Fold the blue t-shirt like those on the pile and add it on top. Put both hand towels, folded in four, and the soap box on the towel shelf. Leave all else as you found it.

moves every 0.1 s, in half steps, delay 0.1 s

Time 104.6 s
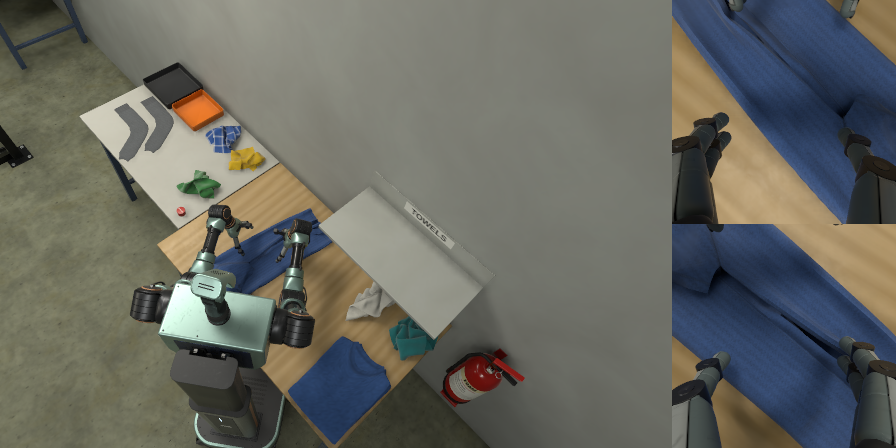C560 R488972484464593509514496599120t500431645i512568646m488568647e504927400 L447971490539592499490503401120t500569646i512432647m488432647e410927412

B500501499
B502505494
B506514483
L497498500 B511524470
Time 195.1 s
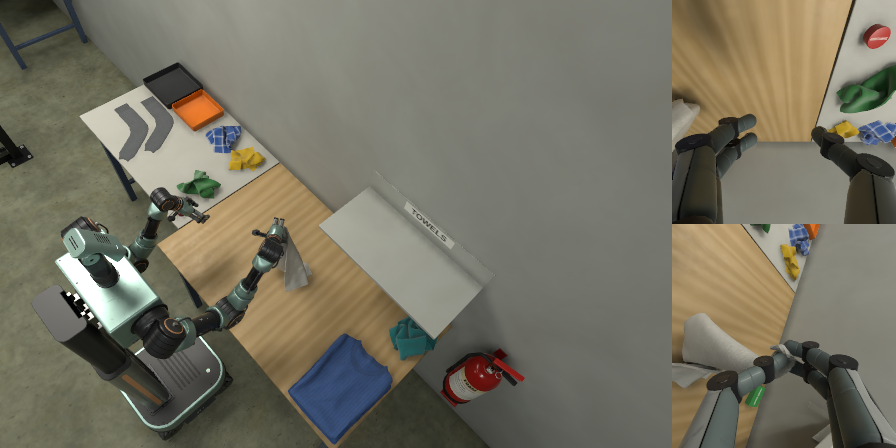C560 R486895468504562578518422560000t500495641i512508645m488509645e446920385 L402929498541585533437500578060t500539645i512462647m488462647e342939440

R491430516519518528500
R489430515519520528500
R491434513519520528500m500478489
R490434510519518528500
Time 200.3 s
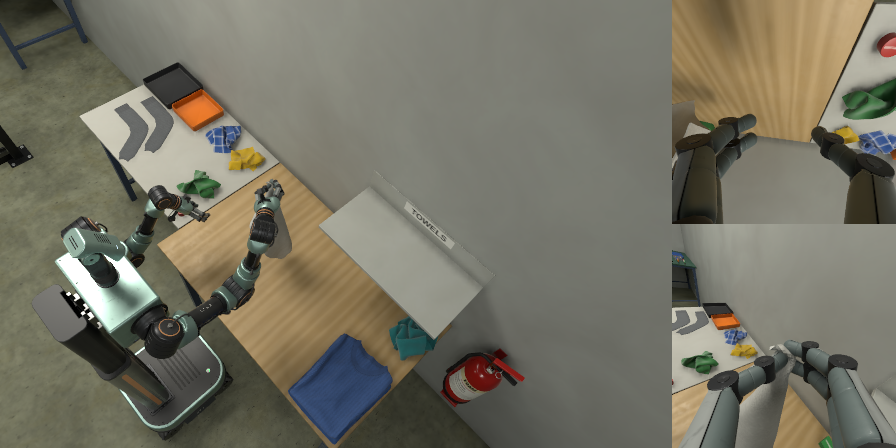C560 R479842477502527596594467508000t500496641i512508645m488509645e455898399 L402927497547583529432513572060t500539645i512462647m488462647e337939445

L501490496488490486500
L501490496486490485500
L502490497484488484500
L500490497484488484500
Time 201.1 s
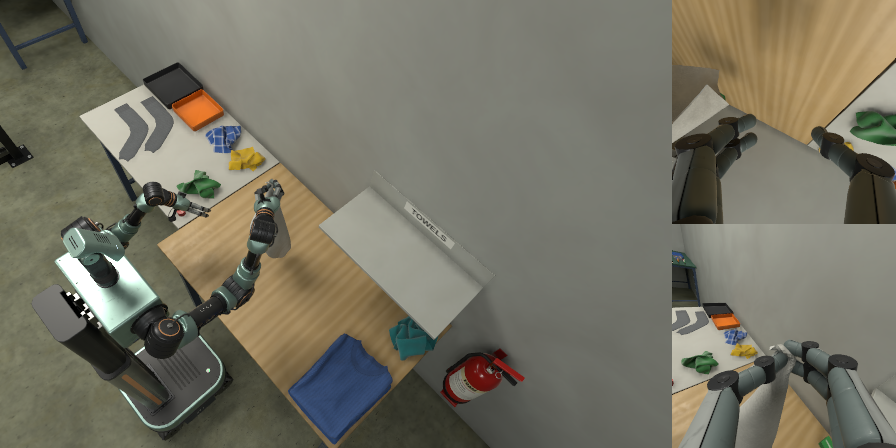C560 R479842477502527596594467508000t500496641i512508645m488509645e455898399 L404923497561576522427542554060t500539645i512462647m488462647e320936458

L504488495482486480500
L504488495484484478500
L504488495481484479500
L504488495479484478500
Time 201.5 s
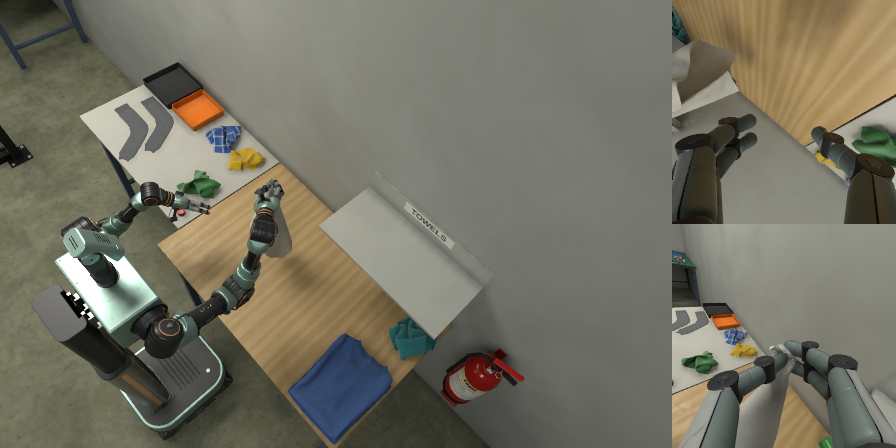C560 R479842477502527596594467508000t500496641i512508645m488509645e455898399 L405921496569569520429559539060t500539645i512462647m488462647e309932462

L504488495479482478500
L505488494480482476500
L507490493479482475500
L506490495479482475500
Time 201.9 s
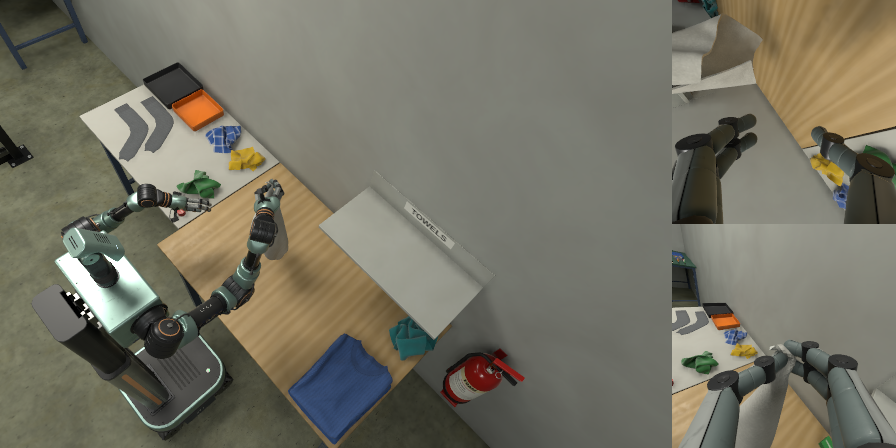C560 R479842477502527596594467508000t500496641i512508645m488509645e455898399 L406919495578560520437575520060t500539645i512462647m488462647e299928463

L506488495479480475500
L507490493478482476500
L509490491472486480500
L509490494467490484500
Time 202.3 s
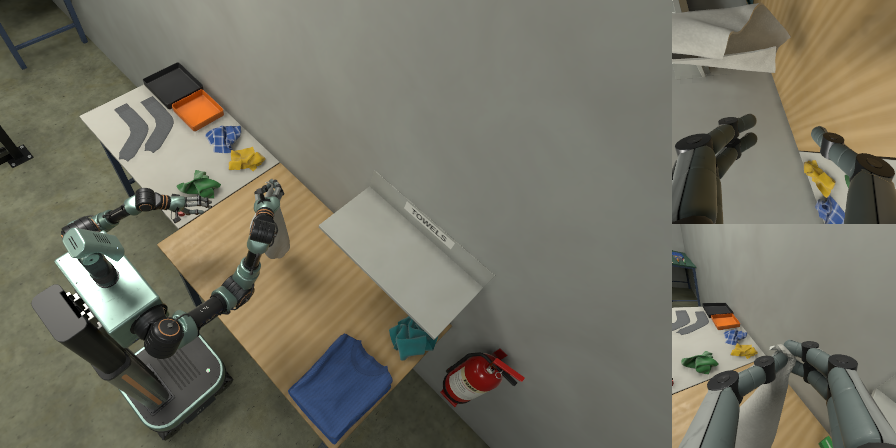C560 R479842477502527596594467508000t500496641i512508645m488509645e455898399 L408917494584549522450587498060t500539645i512462647m488462647e293927461

L510490497463492486500
L510490497464494489500
L510490497462496488500
L511490495464496489500
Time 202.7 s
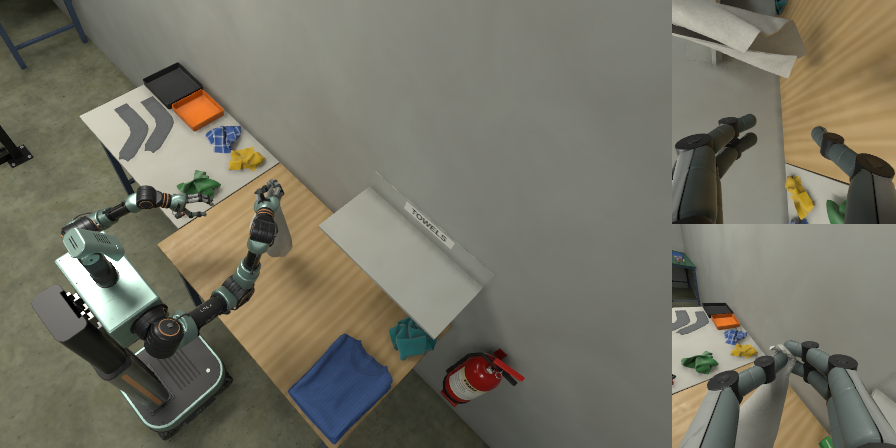C560 R479842477502527596594467508000t500496641i512508645m488509645e455898399 L411915494588545514460587472060t500539645i512462647m488462647e292925463

L512490497464496489500
L512490497464496489500
L512490497464496491500
L512490497465496490500
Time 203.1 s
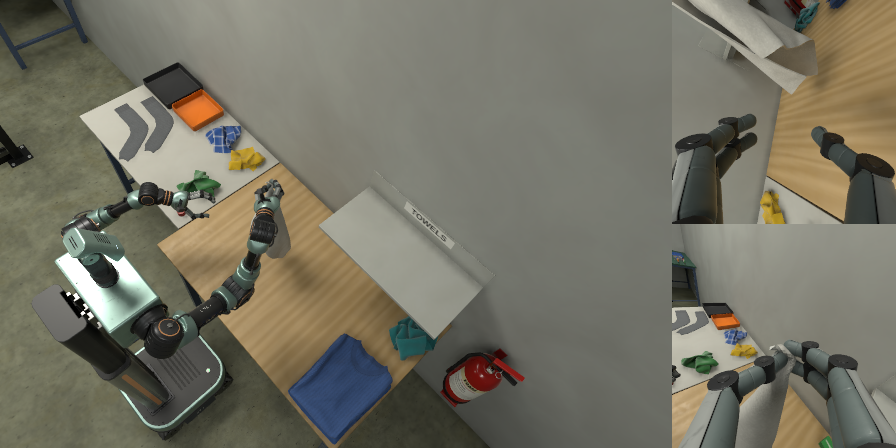C560 R479842477502527596594467508000t500496641i512508645m488509645e455898399 L414913494591540505468579448060t500539645i512462647m488462647e292924465

L514492498465496490500
L514494498467496491500
L512494497468498489500
L512494497470498491500
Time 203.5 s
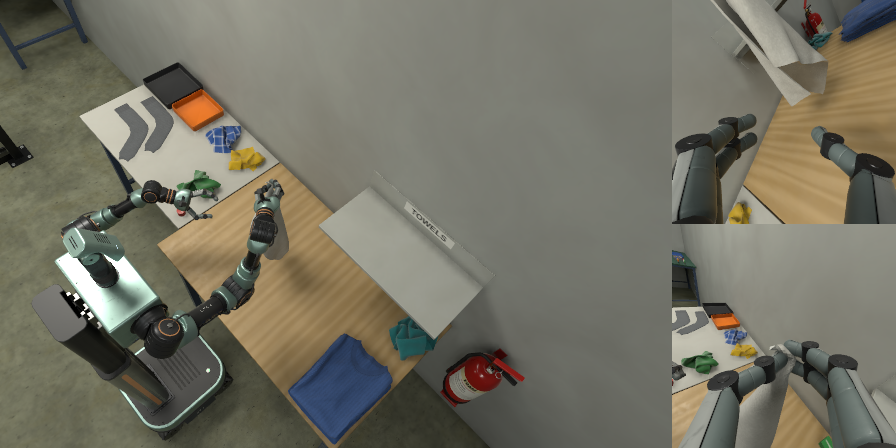C560 R479842477502527596594467508000t500496641i512508645m488509645e455898399 L417912493595532498476564427060t500539645i512462647m488462647e296926465

L511494498471496492500
L514492498471496492500
L514494498473496493500
L512494497473498493500
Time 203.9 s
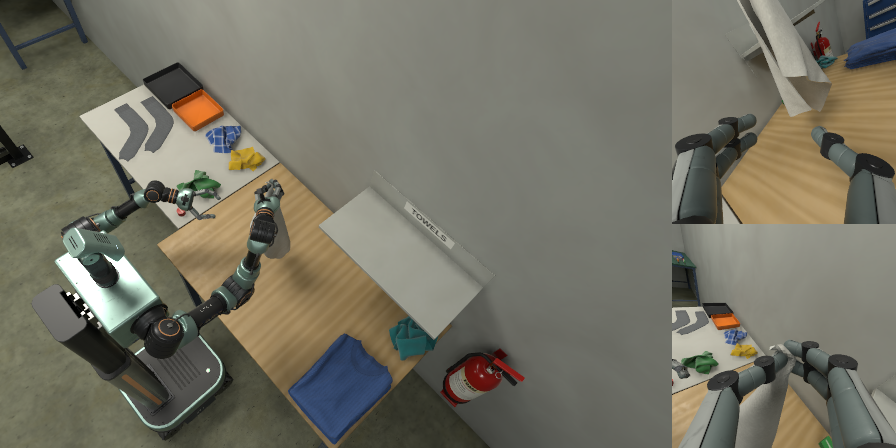C560 R479842477502527596594467508000t500496641i512508645m488509645e455898399 L420911494596526494481551416060t500539645i512462647m488462647e299928463

L511496498476498492500
L511496498477496494500
L510496497477496494500
L510496497477498494500
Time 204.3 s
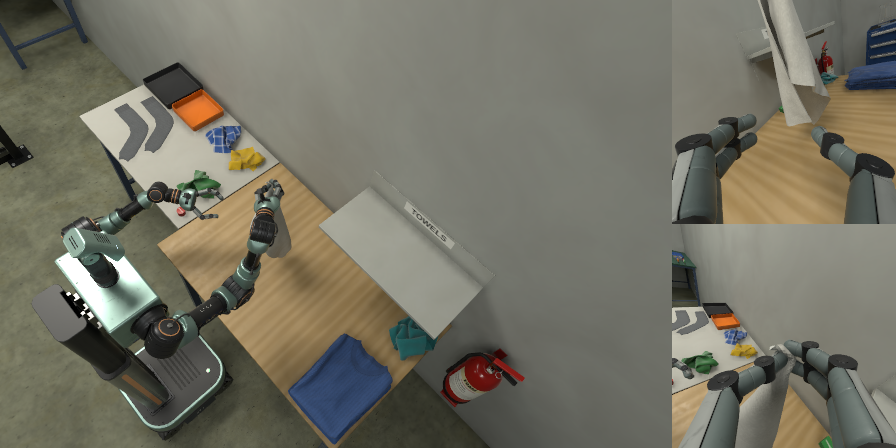C560 R479842477502527596594467508000t500496641i512508645m488509645e455898399 L423910494598520492485536408060t500539645i512462647m488462647e302931461

L510496497480498493500
L511496498480498493500
L511496498480498493500
L508496499482498494500
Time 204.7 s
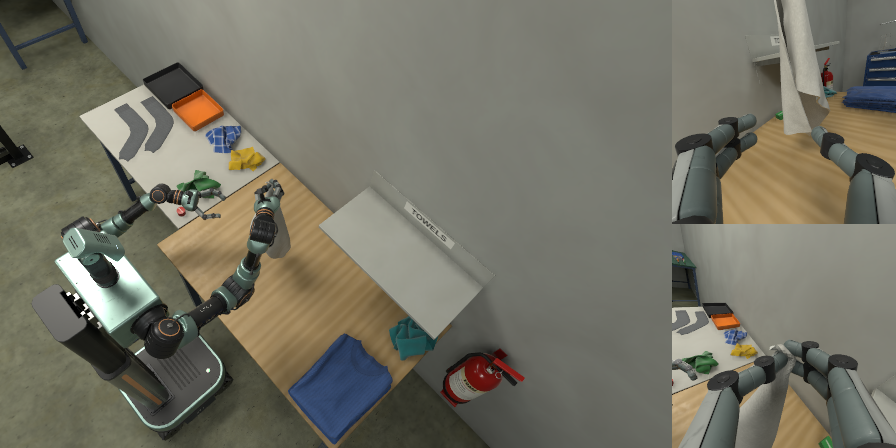C560 R479842477502527596594467508000t500496641i512508645m488509645e455898399 L425910494599514491488522403060t500539645i512462647m488462647e306933459

L508496499481498496500
L508498499484498496500
L505498496490498497500
hold
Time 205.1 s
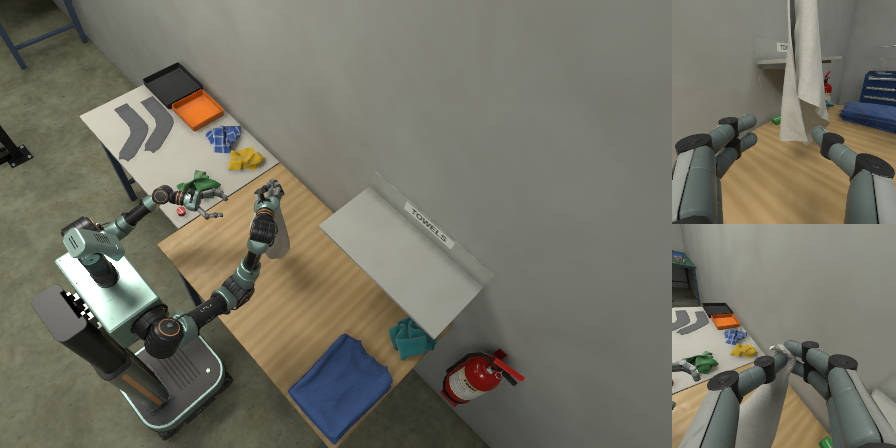C560 R479842477502527596594467508000t500496641i512508645m488509645e455898399 L427909494599509491490510401060t500539645i512462647m488462647e309934457

hold
hold
hold
hold
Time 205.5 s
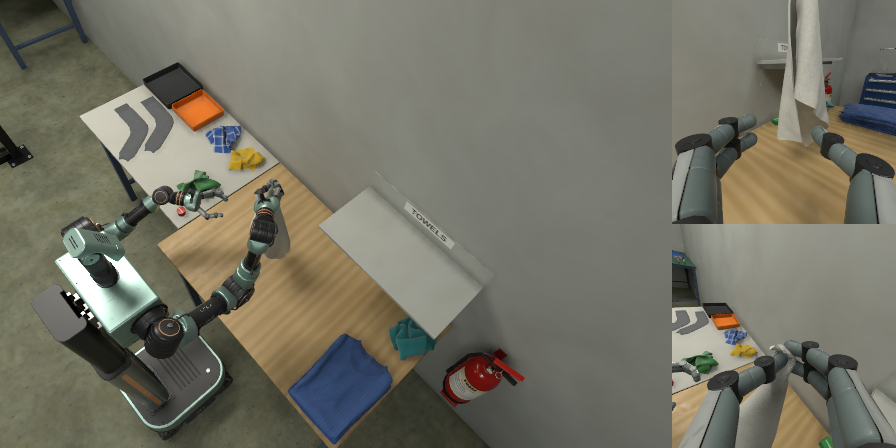C560 R479842477502527596594467508000t500496641i512508645m488509645e455898399 L427909494599509491491509401060t500539645i512462647m488462647e309935456

hold
hold
hold
hold
hold
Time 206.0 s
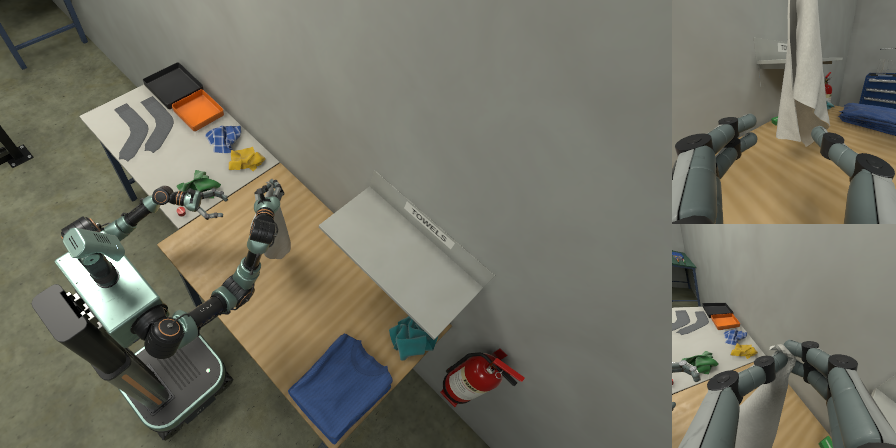C560 R479842477502527596594467508000t500496641i512508645m488509645e455898399 L427909494599509491491509401060t500539645i512462647m488462647e309935456

hold
hold
hold
hold
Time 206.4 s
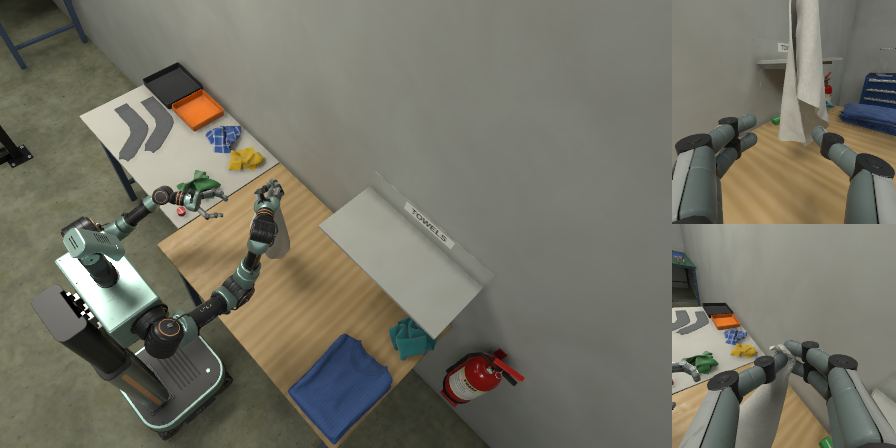C560 R479842477502527596594467508000t500496641i512508645m488509645e455898399 L427909494599509491491509401060t500539645i512462647m488462647e309935456

hold
hold
hold
hold
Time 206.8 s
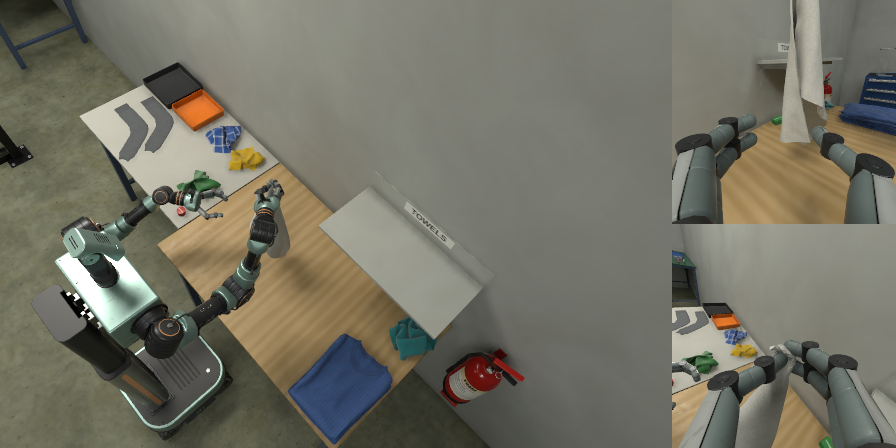C560 R479842477502527596594467508000t500496641i512508645m488509645e455898399 L427909494599509491491509401060t500539645i512462647m488462647e309935456

hold
hold
hold
hold
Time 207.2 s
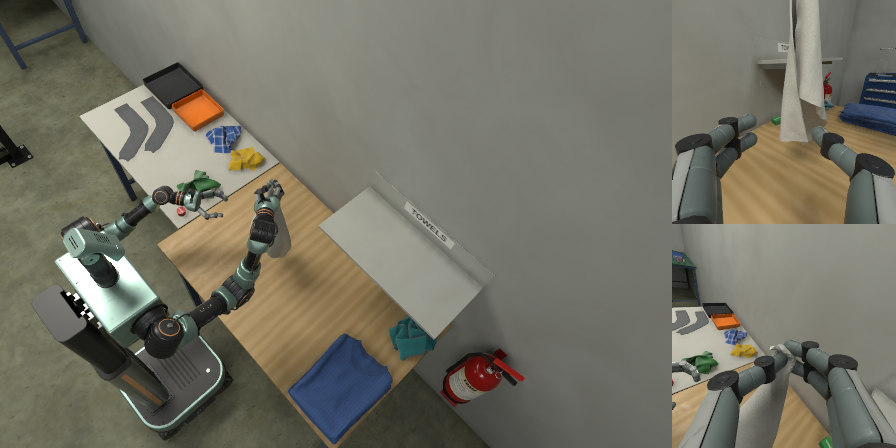C560 R479842477502527596594467508000t500496641i512508645m488509645e455898399 L427909494599509491491509401060t500539645i512462647m488462647e309935456

hold
hold
hold
hold
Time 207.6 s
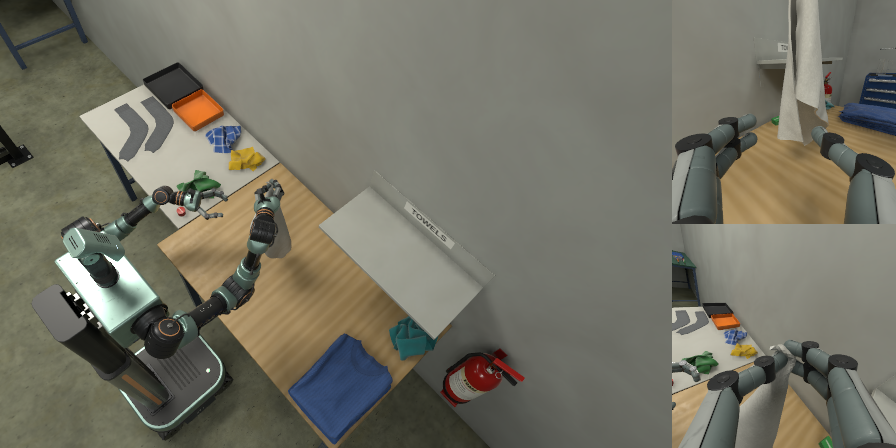C560 R479842477502527596594467508000t500496641i512508645m488509645e455898399 L427909494599509491491509401060t500539645i512462647m488462647e309935456

hold
hold
hold
hold
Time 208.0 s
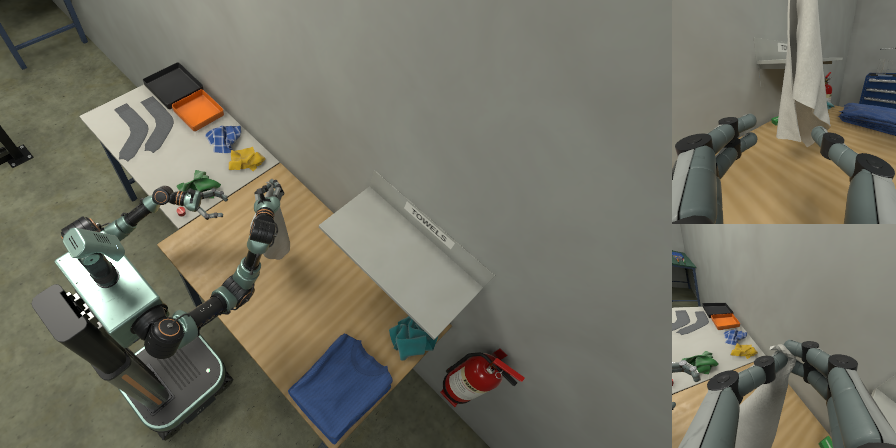C560 R479842477502527596594467508000t500496641i512508645m488509645e455898399 L427909494599509491491509401060t500539645i512462647m488462647e309935456

hold
hold
hold
hold
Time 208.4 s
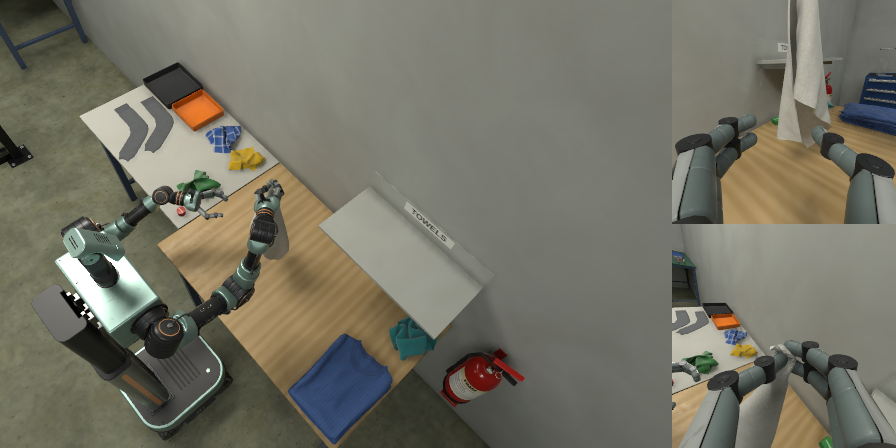C560 R479842477502527596594467508000t500496641i512508645m488509645e455898399 L427909494599509491491509401060t500539645i512462647m488462647e309935456

hold
hold
hold
hold
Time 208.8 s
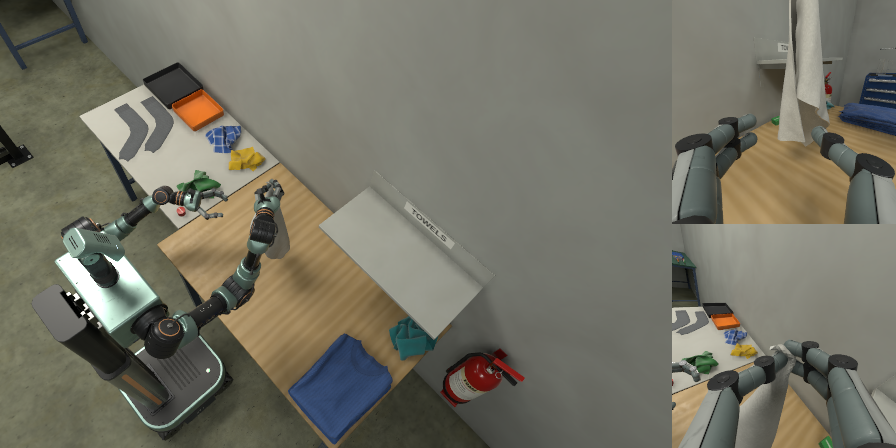C560 R479842477502527596594467508000t500496641i512508645m488509645e455898399 L427909494599509491491509401060t500539645i512462647m488462647e309935456

hold
hold
hold
hold
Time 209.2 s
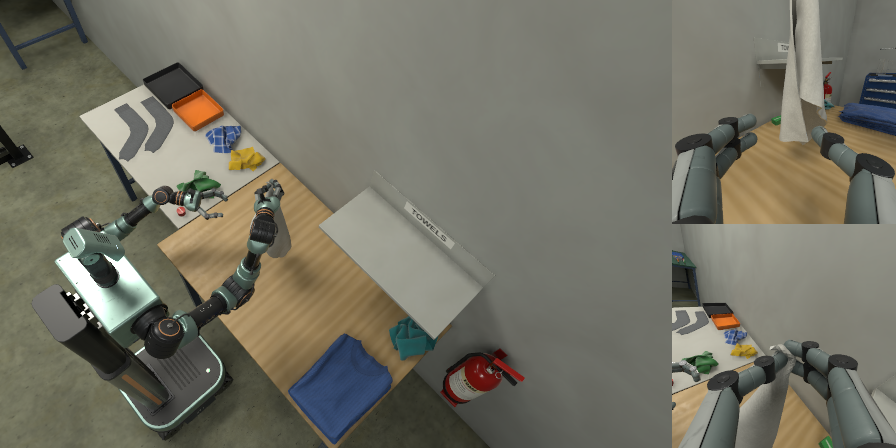C560 R479842477502527596594467508000t500496641i512508645m488509645e455898399 L427909494599509491491509401060t500539645i512462647m488462647e309935456

hold
hold
hold
hold
hold
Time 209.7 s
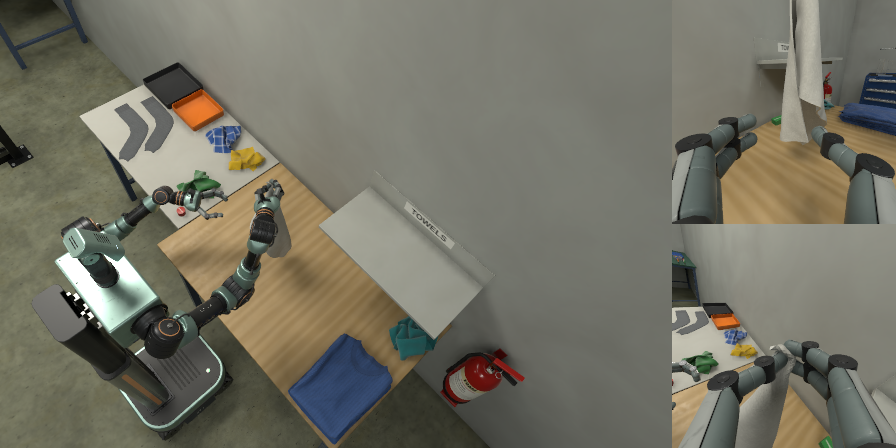C560 R479842477502527596594467508000t500496641i512508645m488509645e455898399 L427909494599509491491509401060t500539645i512462647m488462647e309935456

hold
hold
hold
hold
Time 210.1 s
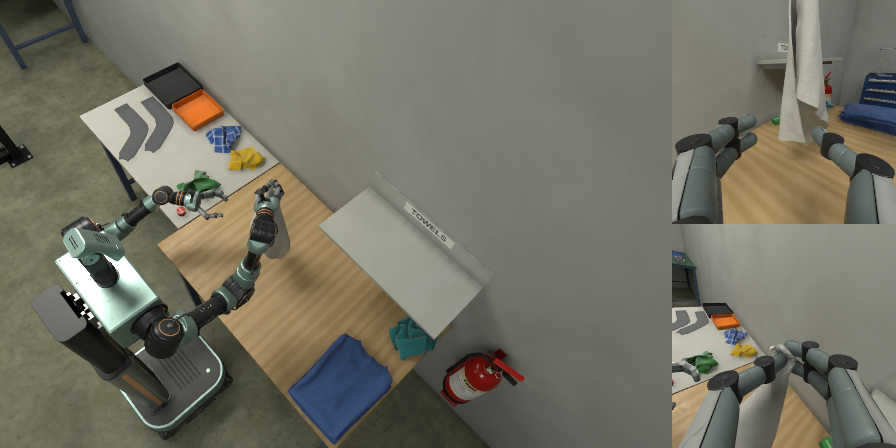C560 R479842477502527596594467508000t500496641i512508645m488509645e455898399 L427909494599509491491509401060t500539645i512462647m488462647e309935456

hold
hold
hold
hold
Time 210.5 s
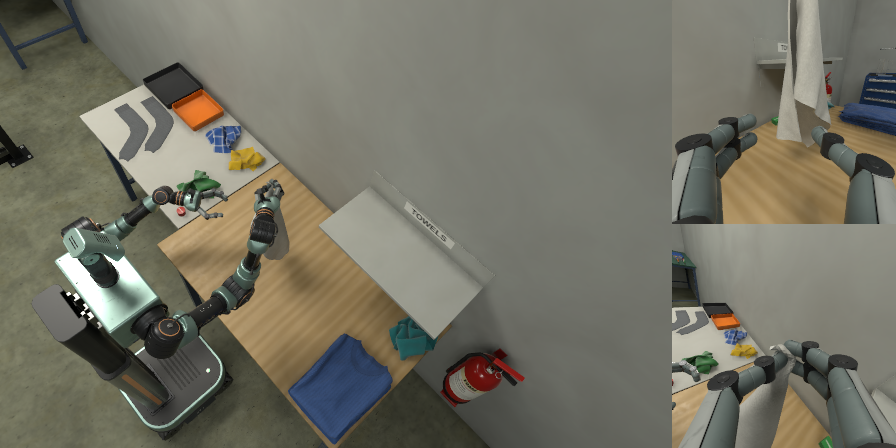C560 R479842477502527596594467508000t500496641i512508645m488509645e455898399 L427909494599509491491509401060t500539645i512462647m488462647e309935456

hold
hold
hold
hold
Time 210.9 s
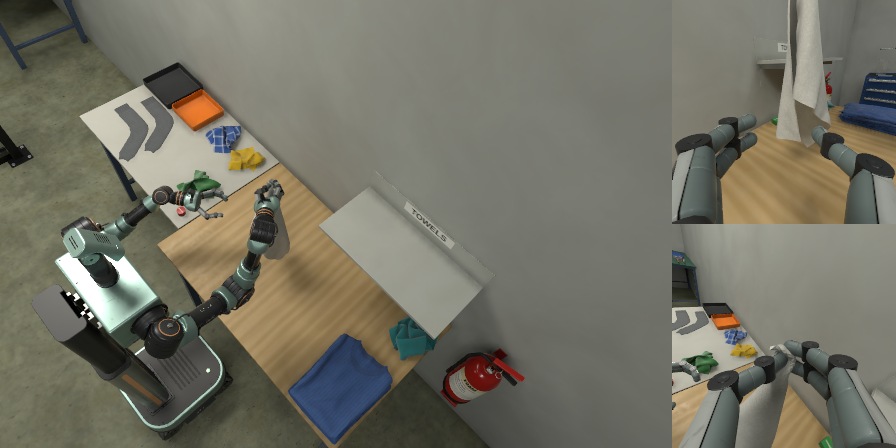C560 R479842477502527596594467508000t500496641i512508645m488509645e455898399 L427909494599509491491509401060t500539645i512462647m488462647e309935456

hold
hold
hold
hold
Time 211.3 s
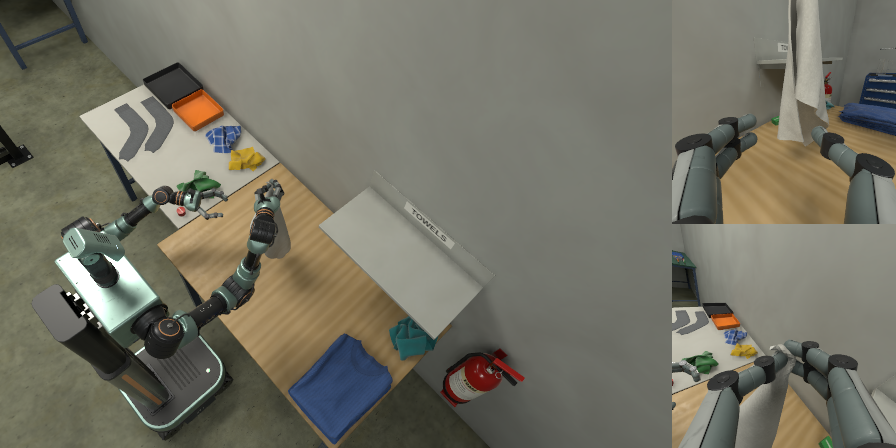C560 R479842477502527596594467508000t500496641i512508645m488509645e455898399 L427909494599509491491509401060t500539645i512462647m488462647e309935456

hold
hold
hold
hold
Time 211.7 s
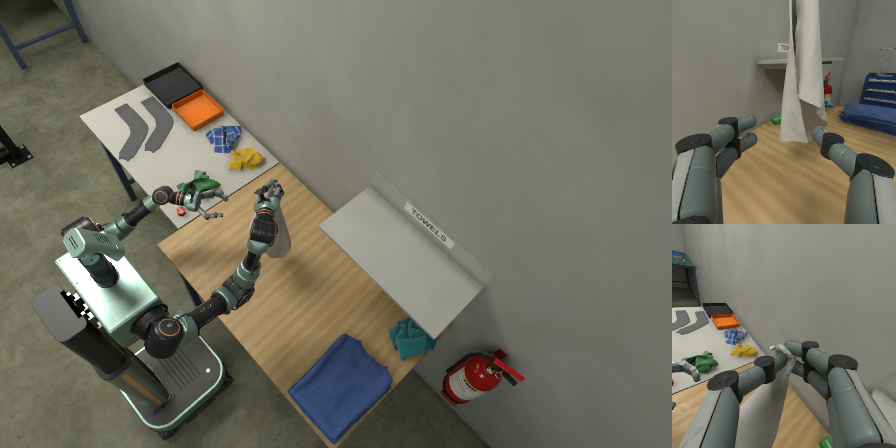C560 R479842477502527596594467508000t500496641i512508645m488509645e455898399 L427909494599509491491509401060t500539645i512462647m488462647e309935456

hold
hold
hold
hold
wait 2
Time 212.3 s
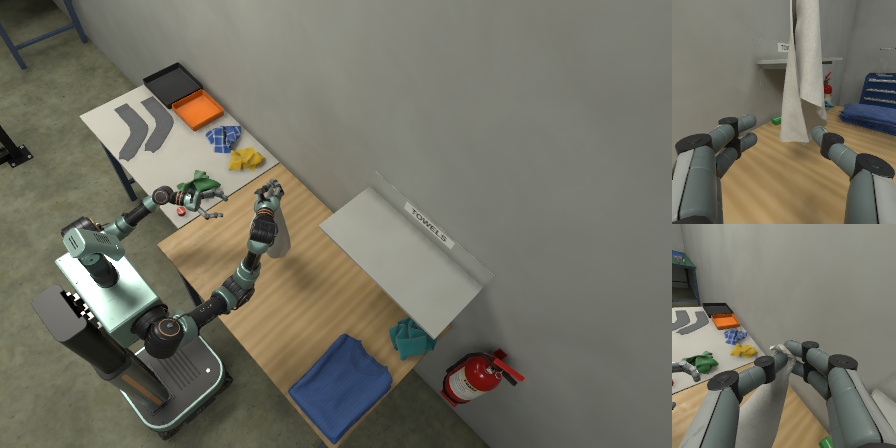C560 R479842477502527596594467508000t500496641i512508645m488509645e455898399 L427909494599509491491509401060t500539645i512462647m488462647e309935456

hold
hold
hold
hold
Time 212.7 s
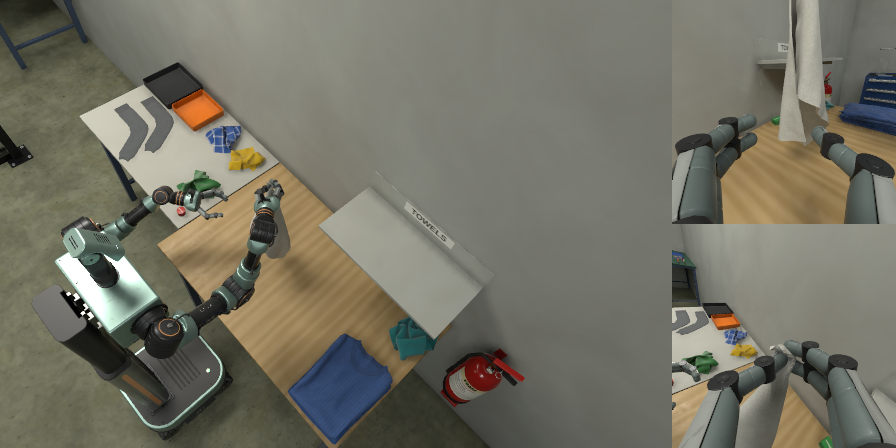C560 R479842477502527596594467508000t500496641i512508645m488509645e455898399 L427909494599509491491509401060t500539645i512462647m488462647e309935456

hold
hold
hold
hold
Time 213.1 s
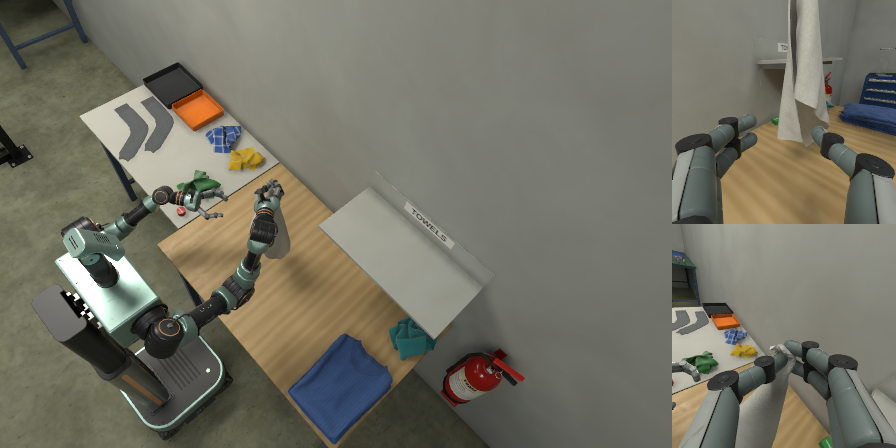C560 R479842477502527596594467508000t500496641i512508645m488509645e455898399 L427909494599509491491509401060t500539645i512462647m488462647e309935456

hold
hold
L506506495492500501500t500501500i500498500m500498500
L515516493483500503500t500510500i500490500m500490500
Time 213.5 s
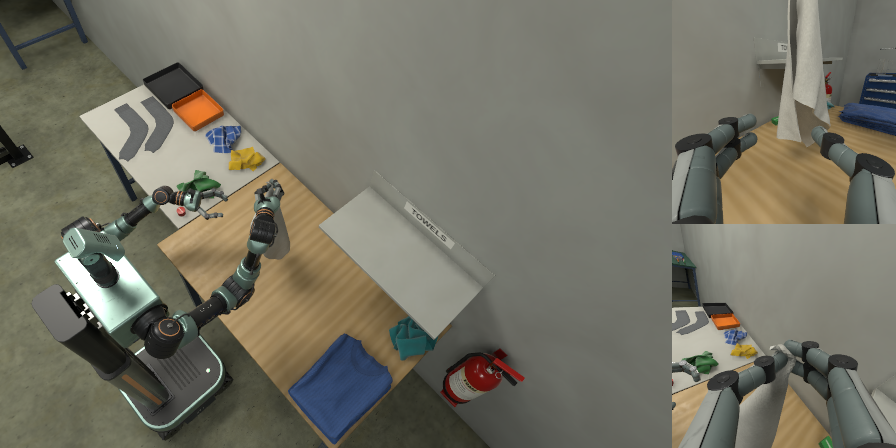C560 R479842477502527596594467508000t500496641i512508645m488509645e455898399 L427910494599509491491508401060t500539645i512462647m488462647e309935456

L520524490479500505500t500515500i500485500m500485500
L523528489475500507500
L524532488473500507500
L525536489469498509500
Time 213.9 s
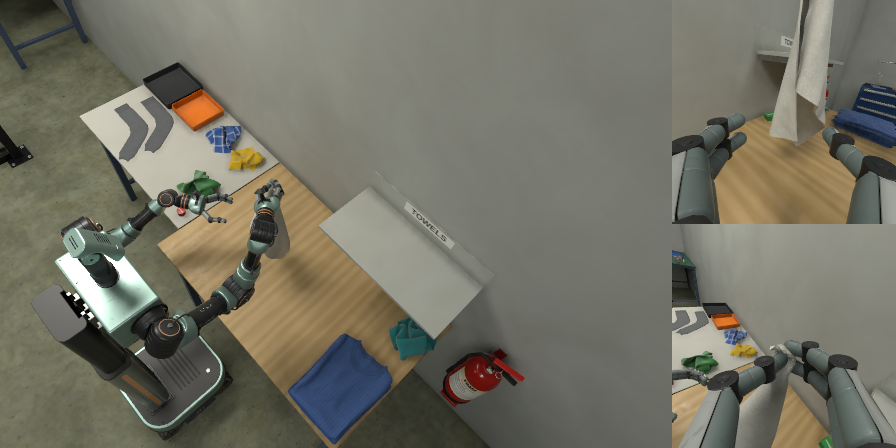C560 R479842477502527596594467508000t500496641i512508645m488509645e455898399 L432915492599511490491491401087t500553645i512449647m488449647e315937452

L528538488466498510500
L532540486464500509500
L532544486463500510500
L532544486463500510500
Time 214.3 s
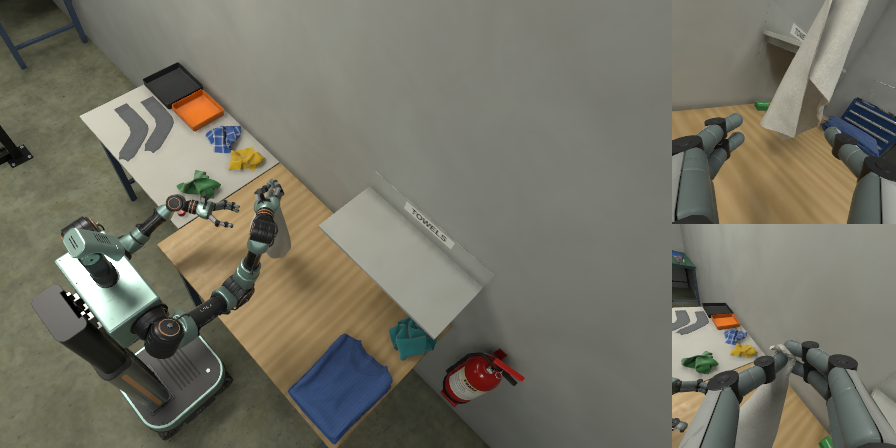C560 R479842477502527596594467508000t500496641i512508645m488509645e455898399 L438924490598514487492466406089t500554645i512447647m488447647e324940446

L531540488464498509500
L528536488467498508500
L524532488471500509500
L521528491475500507500
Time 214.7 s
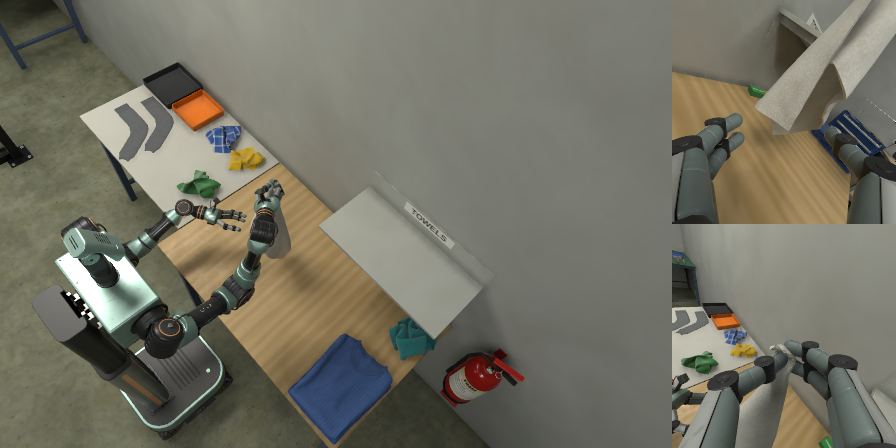C560 R479842477502527596594467508000t500496641i512508645m488509645e455898399 L446934487597516483496441420090t500554645i512447647m488447647e333940442

L519524491479500505500
L516522492482500504500
L509512494488500503500
hold
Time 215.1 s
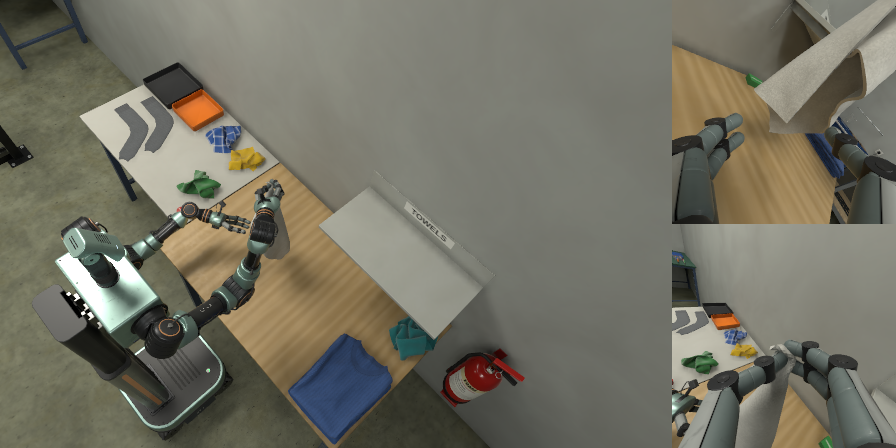C560 R479842477502527596594467508000t500496641i512508645m488509645e455898399 L449938486597517481498431428090t500554645i512447647m488447647e336940441

hold
hold
hold
hold
hold
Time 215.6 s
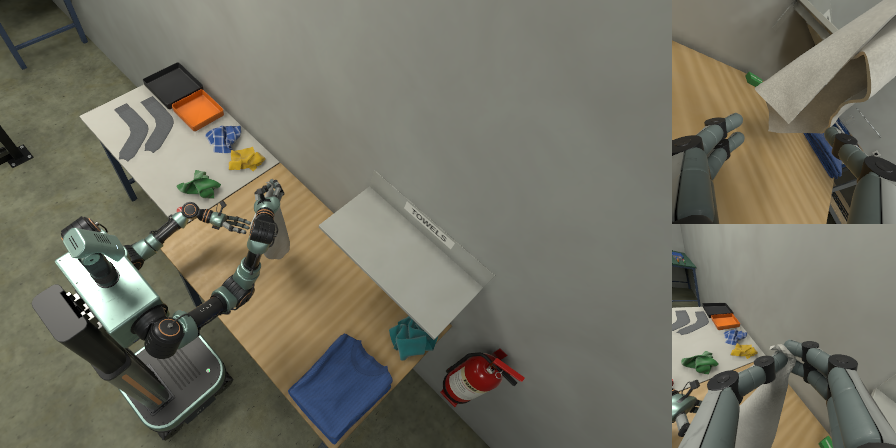C560 R479842477502527596594467508000t500496641i512508645m488509645e455898399 L449939486597517481498430429090t500554645i512447647m488447647e337940441

hold
hold
hold
hold
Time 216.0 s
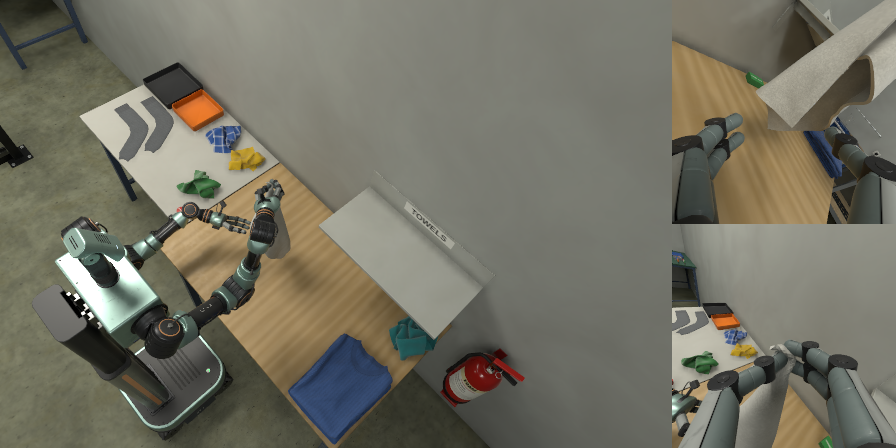C560 R479842477502527596594467508000t500496641i512508645m488509645e455898399 L449939486597517481498430429090t500554645i512447647m488447647e337940441

L498498499
hold
hold
hold
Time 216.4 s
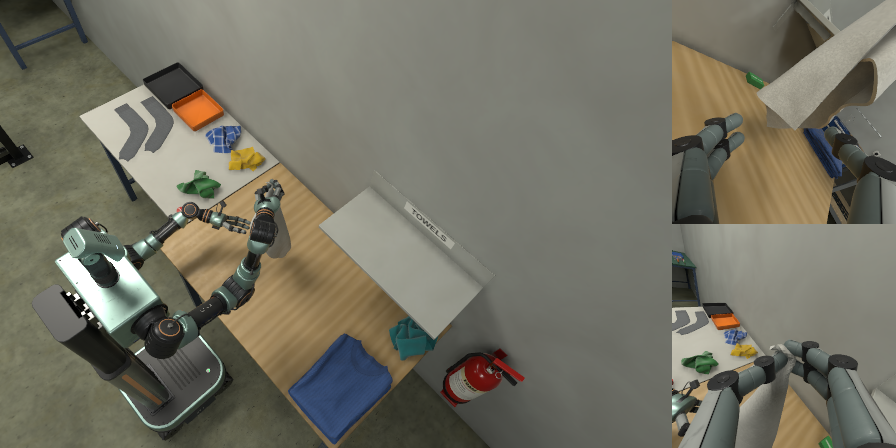C560 R479842477502527596594467508000t500496641i512508645m488509645e455898399 L449939486597517481498430429090t500554645i512447647m488447647e337940441

hold
hold
hold
hold
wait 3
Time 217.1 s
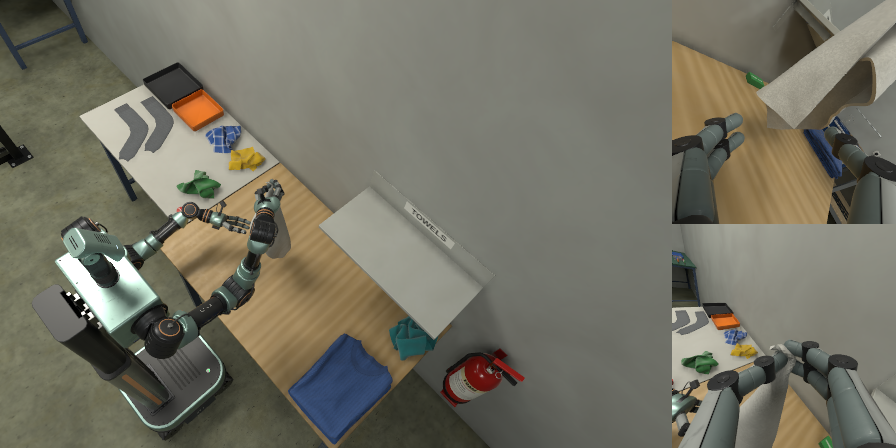C560 R479842477502527596594467508000t500496641i512508645m488509645e455898399 L449939486597517481498430429090t500554645i512447647m488447647e337940441

hold
hold
hold
hold
